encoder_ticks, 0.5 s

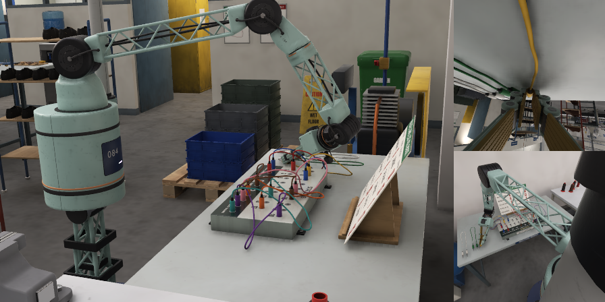R joints -15 76 75 43 81 23, 667 411 26, -71 50 -50, -57 -82 0, 14. Torso joints 235. Base. Camera 1190 -1620 633, -35 90 -26, 94 35 -4
1872,2908,2902,2534,2966,2305,14,235,0,0,2048

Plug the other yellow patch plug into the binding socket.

1857,2830,2973,2512,2893,2307,0,235,0,0,2048
